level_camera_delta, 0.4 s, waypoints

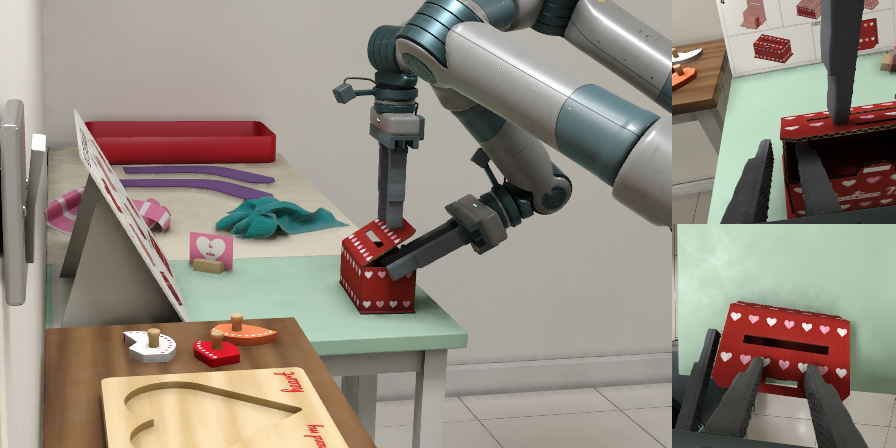R 98 406 1701, 1 100 0, -19 0 98, 45. L 104 466 1624, -86 48 -16, -18 0 98, 24. Base. Camera 538, 1 24 97, 100 -3 0

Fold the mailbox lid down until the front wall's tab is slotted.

R504509501500500500501 L535472468501500495500 B500500500
